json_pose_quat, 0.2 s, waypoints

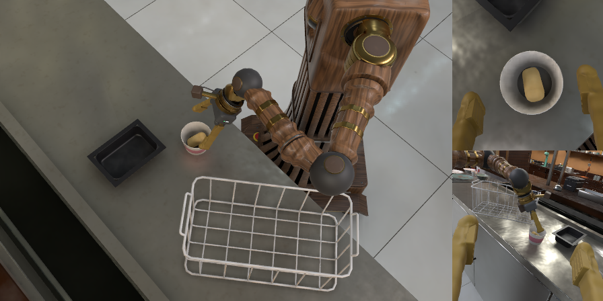R 359 -89 288, 2 100 -7, 100 -3 -8, 100. L 439 326 103, 51 11 -85, 20 -98 0, 100. Camera 408 997 1291, -3 -45 -89, -100 -2 4
{"right": {"position": [0.359, -0.089, 0.288], "rotation": [0.497, -0.542, -0.490, -0.469], "gripper": 0.100}, "left": {"position": [0.439, 0.326, 0.103], "rotation": [0.028, -0.958, -0.097, -0.269], "gripper": 0.100}}

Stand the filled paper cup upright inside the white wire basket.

{"right": {"rotation": [0.496, -0.542, -0.490, -0.470]}, "left": {"position": [0.439, 0.327, 0.103], "rotation": [0.028, -0.955, -0.098, -0.279]}}
